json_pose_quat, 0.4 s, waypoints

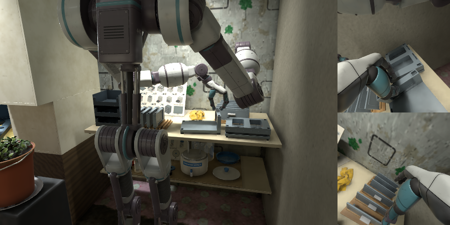R 761 -402 1020, 0 0 -100, 100 0 0, 119, tips 21 -14 152, 30 130 154, 6 130 155. L 554 -296 895, -2 1 -100, -8 100 1, 23, tips 21 -35 153, 29 -79 153, 6 -78 154. Base. Camera -856 -376 1253, 93 26 -27, 26 -96 -3
{"right": {"position": [0.761, -0.402, 1.020], "rotation": [0.000, -0.707, -0.707, 0.000], "gripper": 0.119, "thumb": [0.021, -0.014, 0.152], "index": [0.030, 0.130, 0.154], "middle": [0.006, 0.130, 0.155]}, "left": {"position": [0.554, -0.296, 0.895], "rotation": [0.010, 0.039, -0.999, -0.006], "gripper": 0.023, "thumb": [0.021, -0.035, 0.153], "index": [0.029, -0.079, 0.153], "middle": [0.006, -0.078, 0.154]}, "base": [0.000, 0.000, 0.000]}

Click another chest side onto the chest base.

{"right": {"position": [0.761, -0.402, 1.019]}, "left": {"position": [0.554, -0.148, 0.918], "rotation": [0.006, 0.027, -1.000, -0.001], "gripper": 0.026, "thumb": [0.021, -0.034, 0.154], "index": [0.029, -0.081, 0.154], "middle": [0.006, -0.081, 0.154]}}
